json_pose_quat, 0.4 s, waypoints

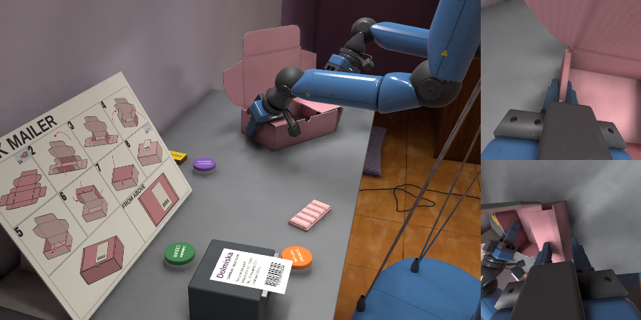R 466 -13 72, 19 54 -82, -27 -77 -57, 40. L 564 210 30, 59 -19 -78, -33 -94 -2, 13. Base. Camera -113 1183 575, 52 -71 -47, -80 -60 1
{"right": {"position": [0.466, -0.013, 0.072], "rotation": [0.297, -0.940, 0.157, -0.051], "gripper": 0.040}, "left": {"position": [0.564, 0.210, 0.030], "rotation": [0.045, 0.930, -0.161, 0.327], "gripper": 0.013}, "base": [0.000, 0.000, 0.000]}

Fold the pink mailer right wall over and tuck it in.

{"right": {"position": [0.468, -0.009, 0.070], "rotation": [0.279, -0.946, 0.159, -0.048]}, "left": {"position": [0.565, 0.210, 0.023], "rotation": [0.043, 0.927, -0.162, 0.337], "gripper": 0.006}}
